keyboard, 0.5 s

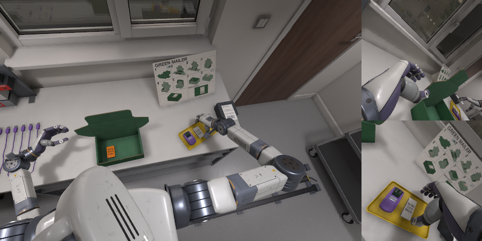R 241 951 425, 0 100 0, -58 0 82, 76, tips 15 1 125, 21 92 126, 4 92 126, -13 93 122, -27 90 109. L -462 868 315, 96 9 27, 26 11 -96, 36, tips 15 -21 124, 21 -72 125, 4 -72 125, -12 -73 122, -28 -75 109. Base. Camera 1793, 11 89 43, 99 -12 0

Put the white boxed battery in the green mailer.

R> a3 f66 z12 thumb 0 -6 0 index 0 6 0 middle 0 5 0 ring 0 6 0 little 0 5 -2
